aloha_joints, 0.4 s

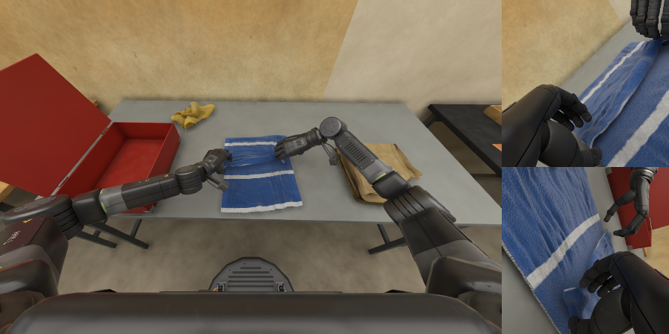R joints 49 34 -46 75 88 -68 -95, 553 -152 50, 42 12 -90, -28 96 0, 42, tips 15 18 124, 21 75 125, 4 76 125, -12 76 121, -28 77 110. L joints 50 46 -80 109 -2 -42 73, 509 103 43, 39 -17 -91, -84 35 -42, 36, tips 15 -21 124, 21 -72 125, 4 -72 125, -12 -73 122, -28 -75 109. Torso joints 317. Base. Head 0 52. Camera 80 0 600, 60 0 -80, 0 -100 0
[0.870, 0.795, -1.391, 1.895, -0.041, -0.735, 1.266, 0.38, 0.015, -0.021, 0.124, 0.021, -0.072, 0.125, 0.004, -0.072, 0.125, -0.012, -0.073, 0.122, -0.028, -0.075, 0.109, 0.859, 0.586, -0.809, 1.311, 1.535, -1.182, -1.652, 0.44, 0.015, 0.018, 0.124, 0.021, 0.075, 0.125, 0.004, 0.076, 0.125, -0.012, 0.076, 0.121, -0.028, 0.077, 0.110, 0.317, 0.000, 0.000, 0.000, 0.001, 0.900]

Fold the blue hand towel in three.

[0.958, 0.848, -1.459, 2.052, 0.138, -0.879, 1.199, 0.38, 0.015, -0.021, 0.124, 0.021, -0.072, 0.125, 0.004, -0.073, 0.125, -0.012, -0.074, 0.122, -0.028, -0.075, 0.109, 0.832, 0.699, -0.818, 1.546, 1.451, -1.118, -1.219, 0.44, 0.015, 0.019, 0.124, 0.021, 0.076, 0.125, 0.004, 0.076, 0.125, -0.012, 0.076, 0.121, -0.028, 0.077, 0.110, 0.317, 0.000, 0.000, 0.000, 0.001, 0.898]
